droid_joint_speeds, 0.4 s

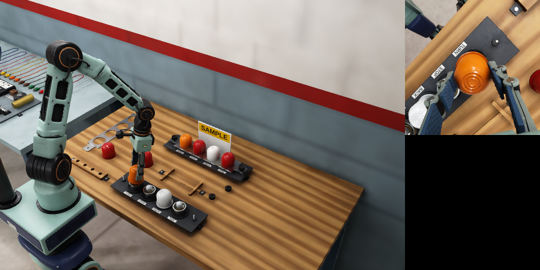R joints -18 24 -34 126 22 48 -2, 351 -54 116, -18 10 -98, 50 87 0, 57. Torso joints 439. Base. Camera -475 -1001 1190, 65 48 -59, 59 -81 -1

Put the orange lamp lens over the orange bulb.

[0.01, 0.02, 0.02, 0.01, 0.02, -0.03, -0.01, 0.65, 0.000, 0.000, 0.000, 0.000]
